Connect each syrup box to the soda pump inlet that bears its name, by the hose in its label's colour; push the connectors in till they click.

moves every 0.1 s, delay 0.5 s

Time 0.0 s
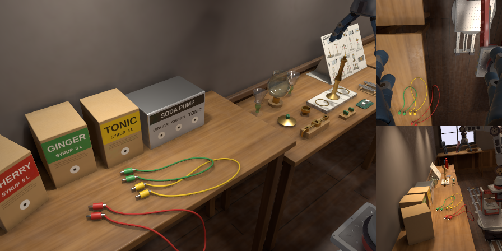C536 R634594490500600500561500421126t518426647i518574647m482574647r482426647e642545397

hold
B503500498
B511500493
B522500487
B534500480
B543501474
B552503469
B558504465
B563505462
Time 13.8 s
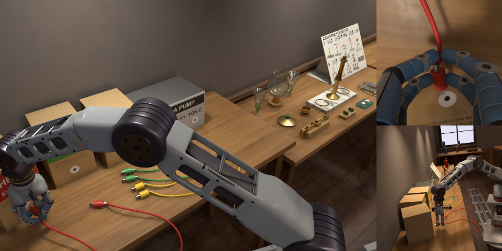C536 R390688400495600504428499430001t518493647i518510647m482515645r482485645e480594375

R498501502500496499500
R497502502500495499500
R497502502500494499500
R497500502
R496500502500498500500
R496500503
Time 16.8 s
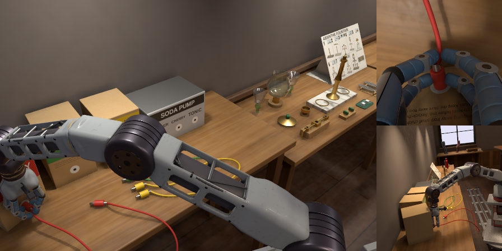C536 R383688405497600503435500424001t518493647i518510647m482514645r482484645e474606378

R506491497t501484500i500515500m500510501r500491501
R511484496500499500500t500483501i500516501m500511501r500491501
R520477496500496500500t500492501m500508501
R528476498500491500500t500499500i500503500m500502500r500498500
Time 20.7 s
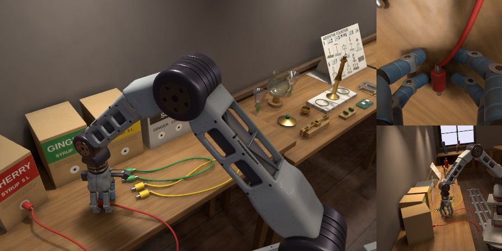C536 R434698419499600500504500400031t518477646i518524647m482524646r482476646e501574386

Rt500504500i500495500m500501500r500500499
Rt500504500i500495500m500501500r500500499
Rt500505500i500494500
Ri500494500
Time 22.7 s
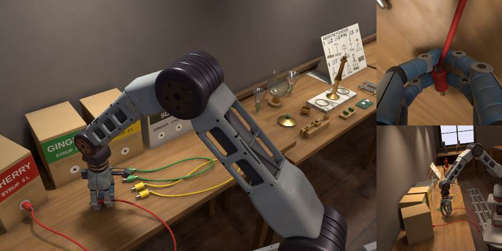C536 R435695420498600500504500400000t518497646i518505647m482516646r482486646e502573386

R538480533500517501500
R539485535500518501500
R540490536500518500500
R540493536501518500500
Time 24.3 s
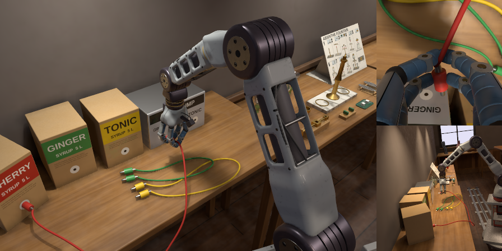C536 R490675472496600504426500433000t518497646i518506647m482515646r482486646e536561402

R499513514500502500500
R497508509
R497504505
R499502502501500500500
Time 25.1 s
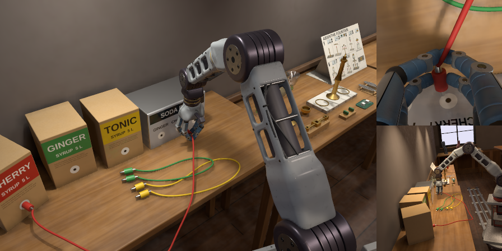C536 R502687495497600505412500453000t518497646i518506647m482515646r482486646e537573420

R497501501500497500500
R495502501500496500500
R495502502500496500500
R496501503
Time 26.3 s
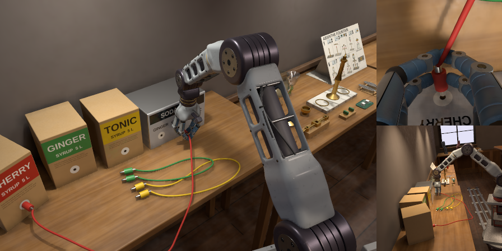C536 R499689498497600505414500448000t518497646i518506647m482515646r482486646e535575421

R496498504
R496498505
R496498505500499500500
R495499506
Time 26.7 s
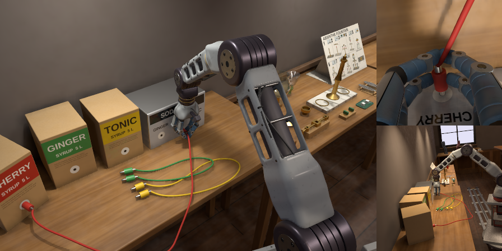C536 R498689500497600505414500448000t518497646i518506647m482515646r482486646e535577422

R495498507
R494498507
R494499506
hold
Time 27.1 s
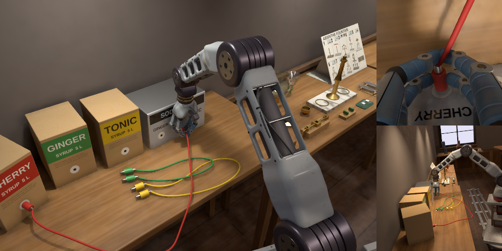C536 R497688501497600505414500449000t518497646i518506647m482515646r482486646e534578423

Rm500455468
hold
hold
R498499502t500531477i500454461m500456470r500545468
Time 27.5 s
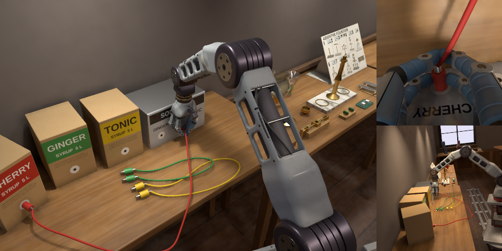C536 R496688502498600504415500448000t518497646i518506647m482515645r482485646e533580425

R500499500t500518487i500470478m500469483r500532482
R500498499t500494498i500499495m500493497r500507496
R501496498t500480501i500517500m500508501r500492501
R503489495t500481502i500521501m500510501r500491501
R503481490500498500500i500522502m500510501r500491501
R499478480500492500500i500509500m500505500r500495500
R493478471500486500500t500499500i500501500m500501500r500499500
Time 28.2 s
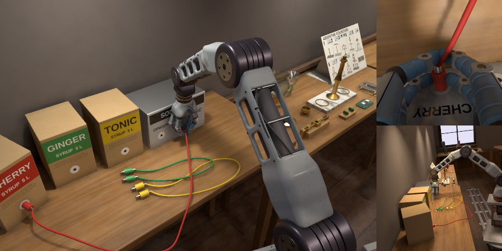C536 R496688502497600505415500448000t518497646i518506647m482515646r482485646e533579424

R484482465500481500500i500497500m500499500
R475489463500476500500
R470494463500474500500
R467496464500474500500
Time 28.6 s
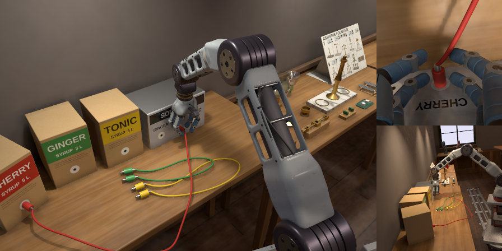C536 R496684500497600505415500447031t518477647i518524647m482524647r482477647e534576421

R465498465500475500500
R464498467500475500500
R463499467500475500500
R462500467500475500500
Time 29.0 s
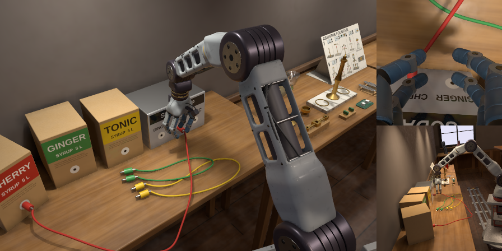C536 R490676486495600505433500426032t518476647i518525647m482525647r482476647e534568411

R462501467500476500500
R462501468500477500500
R465501471500479500500
R471501476500483500500
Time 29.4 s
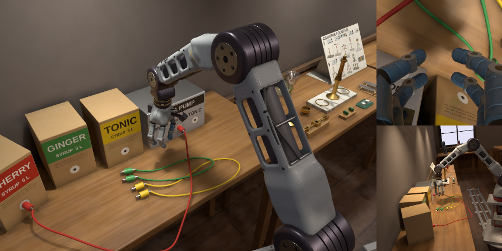C536 R475675471494600503465501406032t518476647i518524647m482524647r482476647e529565403

R478501482500488500500
R485501488499492500500
R493501494499496500500
hold
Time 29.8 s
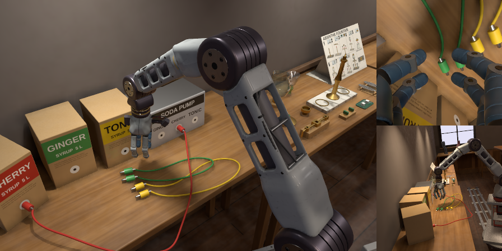C536 R459675457494600501501502400032t518476647i518524647m482524647r482476647e522565398

hold
hold
R502504500501500494500t500503500i500497500m500497500r500503500
R503510500502500488500t500508498i500490497m500490497r500511497
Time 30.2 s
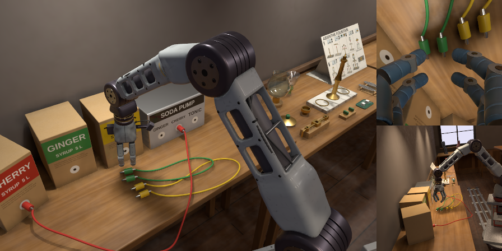C536 R449676448494600500521501402032t518476647i518524647m482524647r482476647e516567395

R504517500503500482500t500502500i500499500m500499500r500501500
R507520500505500479500i500500501m500500501r500500501
R507525500505500478500i500503501r500497501
R507527500505500481500
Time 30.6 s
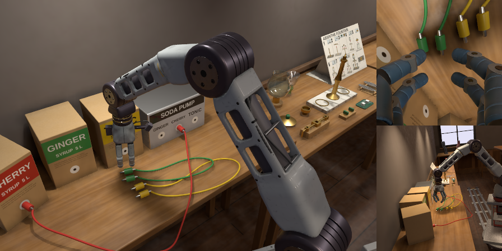C536 R449676448495600500522501402032t518476647i518524647m482524647r482476647e516567395

R505527499503500488500
R503521498501500495500
R502516499
R501511498
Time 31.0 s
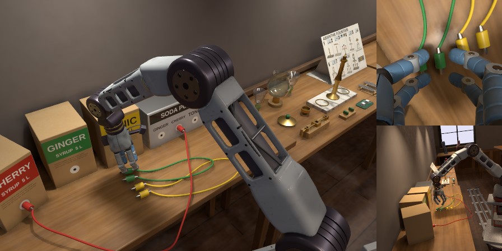C536 R452683448522597505522500402025t518480647i518521647m482521647r482479647e507574396

R501507498
R500505498
hold
hold
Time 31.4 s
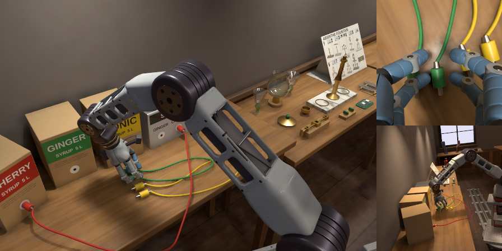C536 R454693448536593508522500402026t518479647i518521646m482521647r482479646e498583398

hold
Rt500504500i500497501m500495500r500502501
Rt500505500i500496501m500494500r500504501
Rt500505500i500495500m500494499r500504500
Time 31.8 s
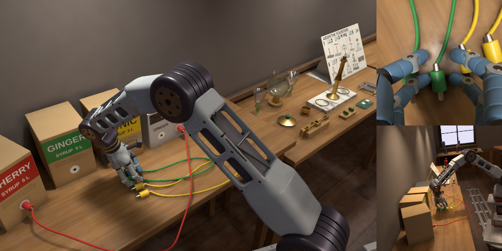C536 R454696447536593509522501402026t518479647i518521646m482521647r482480646e498584398

Rt500503499i500495498m500494498r500504499
Rt500511495i500483493m500482492r500517493
R500501500t500518491i500473486m500471485r500528486
Rt500517491i500476487m500470484r500529485
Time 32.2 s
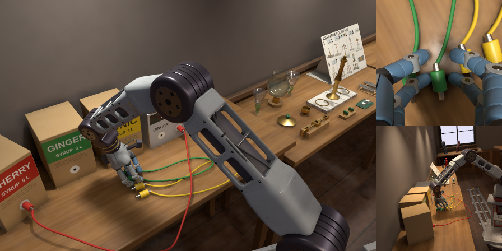C536 R454696447536593509522501402025t518480647i518521647m482520647r482480646e498584398

R500500500t500509495i500486492m500472486r500527486
R498500498t500507497i500489495m500475488r500524488
R494500496t500506497i500491495m500476489r500523489
R490500494i500491496m500477490r500522490
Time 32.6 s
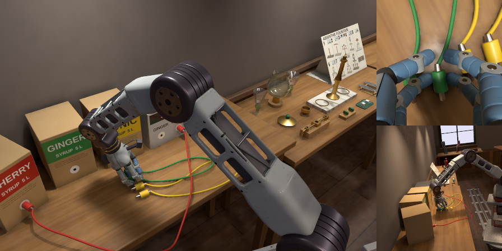C536 R454696447536593509522501402001t518491644i518508643m482516646r482484646e498584398

R487500493t500505497i500492496m500478490r500521490
R486500492t500505498i500493497m500479491r500520491
R487500492t500505498
R489500493
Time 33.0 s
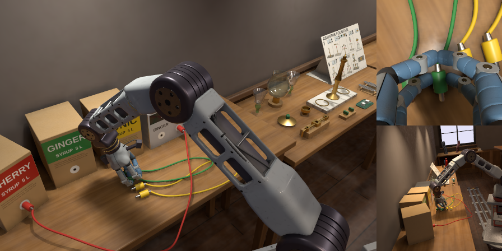C536 R454696446536593509522500402000t518493643i518504641m482515646r482484646e497584398

R492500495500500501500t500505498m500480491
Rt500504498i500494497m500481492r500518492
Rt500493504i500510505m500499501r500501501
Rr500502501
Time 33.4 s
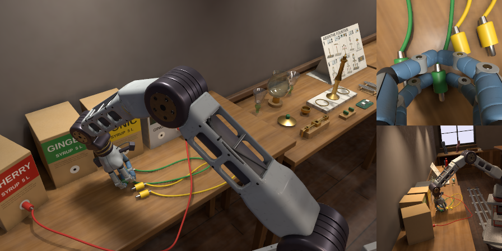C536 R448696443536593509522500402000t518493643i518504642m482515646r482484646e495586397

Rt500494503
Rt500496501i500505502m500499500r500502500
R500501500499499501500t500494500i500506500m500502499r500499499
R501501501499499503500t500492500i500509500m500506499r500494499
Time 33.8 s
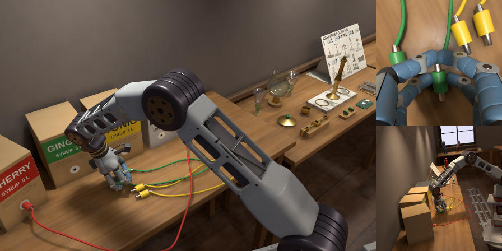C536 R446696441536593509522501402000t518492643i518505642m482515646r482484646e493587396

R501501501498497506500t500493500i500509500m500508499r500492499
R501502501497496509500i500506500m500506500
R501502501497495511500t500498500m500503500r500497500
R502501501497495512500
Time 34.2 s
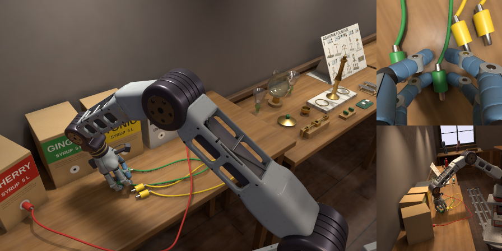C536 R446696441535593508522500403014t518485647i518514647m482517647r482483647e493587396

R502501501497495510500
R501501501498497507500
R500501501499499504500m500499500
R500500500
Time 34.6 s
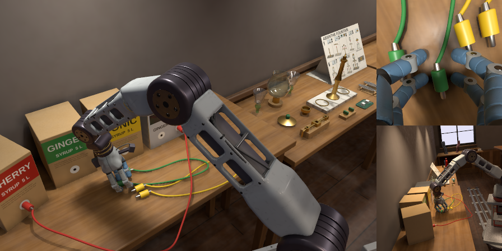C536 R446697442527596507526499403030t518477647i518523647m482524646r482476646e496584396

hold
hold
R500500500499500501500t500502500i500499500m500499500r500501500
R500500500499500503500t500506500i500495500m500495500r500505500
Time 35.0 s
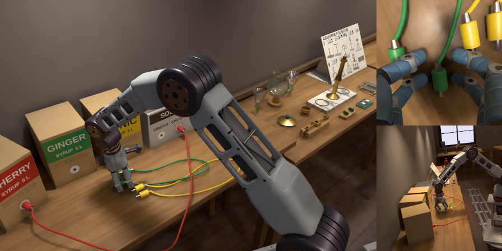C536 R446697442513599504532500405032t518476647i518524647m482524647r482475646e501579397

R501500501499500504500
R501501501499500505500t500506500i500495500m500495500r500505500
R501501500498500505500t500506500i500495500m500495500r500505500
R501500500498500505500t500506500i500495500m500495500r500505500
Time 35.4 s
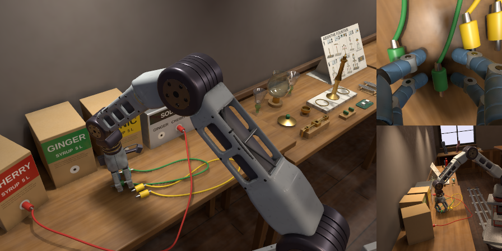C536 R446697442512599504532500405032t518476647i518524647m482524646r482475646e502579397

R501501500498500505500t500506500i500495500m500495500r500505500
R501501500499500504500t500506500i500495500m500500499r500500499
R500501500499500503500t500506500i500495500m500500499r500499500
R500501500t500506500i500495500
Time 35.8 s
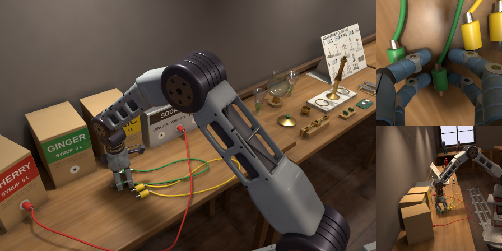C536 R446698442505600502532500405020t518483647i518519647m482519647r482481646e504577397

Rt500506500i500494500
Rt500507499i500493499r500501500
Rt500504498i500496498
R500501500t500517491i500477488m500480492r500521491
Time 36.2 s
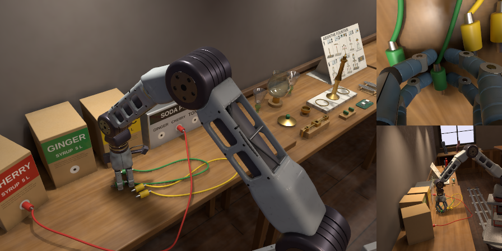C536 R446698442499600500532500405007t518491647i518514647m482517647r482482647e506576398

Rt500529481i500460474m500463479r500538478
Rt501537472i500450460m500453466r500547466
Ri500451461
R500497500t501536473m500454467r500544468
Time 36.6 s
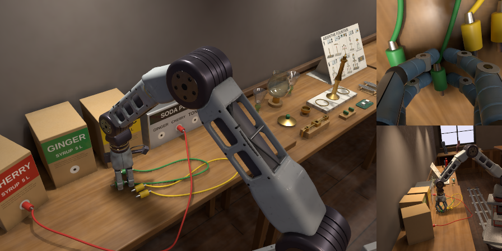C536 R446698442498600499532500405004t518494649i518513648m482518646r482481647e507576398

R501492501i500453462
R503485502500503499500t500534474
R506480505500506499500
R512477508501510498500
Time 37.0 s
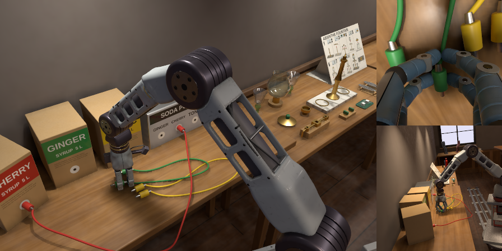C536 R446698442498600499532500405000t518495647i518510647m482516646r482486645e507576398

R518479513501516497500
R523482516500521498500
R527487518500524498500
R529491519500525498500
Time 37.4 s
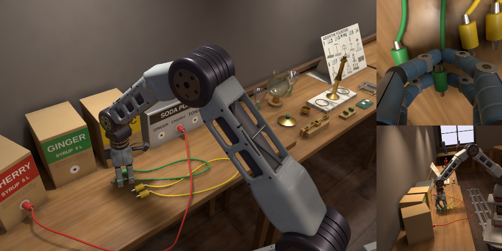C536 R447693443499600499529500404000t518497646i518509646m482516646r482486645e508574397

R528494520500525499500
R529496521500526499500
R529497521500526499500t500533475
R528499521500525499500
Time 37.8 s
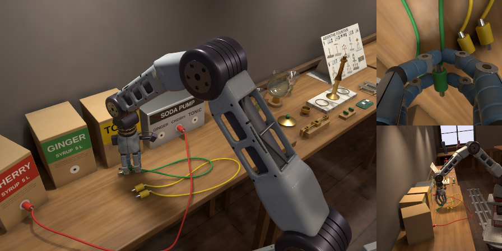C536 R455685449502600500504500400000t518497646i518509646m482516646r482486645e513570397

R528500522500525500500
R527502524500526500500
R526504526500526500500
R522507526500523499500
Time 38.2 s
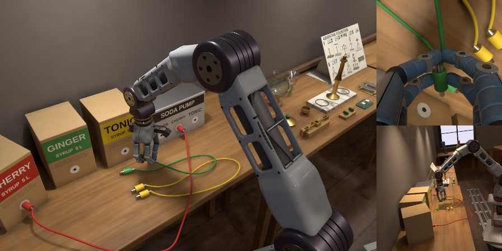C536 R468683457503600499466500406000t518497646i518509646m482516646r482486645e520568400

R517508526500519500500
R510509524500514500500
R503508521501510500500
R498507516501505500500
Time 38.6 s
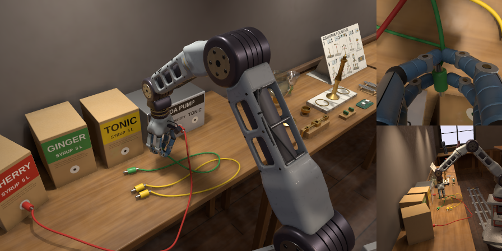C536 R480683467503600498433500426000t518498646i518509646m482516646r482486645e526568405

R496504511500502500500
R497502506
R498501502
hold
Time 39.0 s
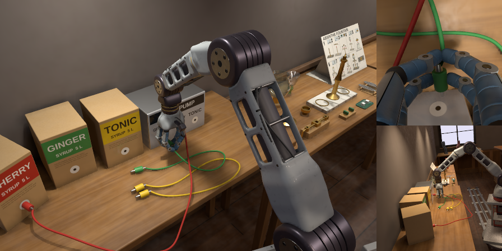C536 R486686478502600497416500445000t518498645i518509646m482516646r482486645e528571412

hold
hold
R499500501
R498500503500498500500
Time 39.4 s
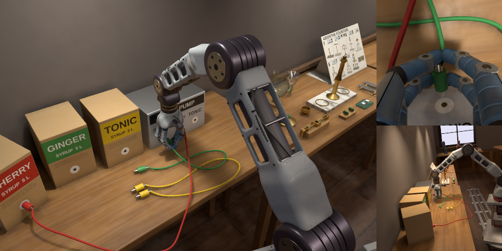C536 R485688482502600497414500448000t518498645i518509646m482516646r482486645e527575416

R498500504500497500500
R498500505500497500500t500532476
R498500504
R497500504
R497499504
R497500503
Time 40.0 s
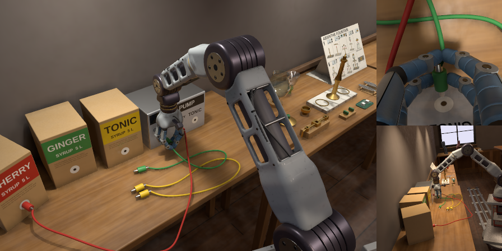C536 R484688482502600497415500448000t518498645i518509646m482516646r482486645e526576417

R497500503
R497500504
R497500504
R497500503
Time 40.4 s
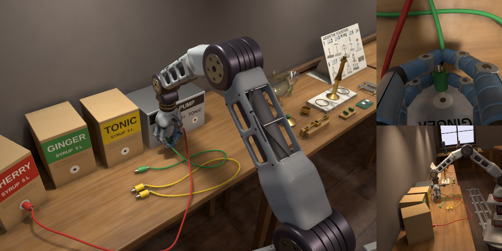C536 R483688485502600497417500445000t518499645i518510646m482516646r482486645e526577418

R497500503
R498499503
R498499502502500501500
R499499501504500502500
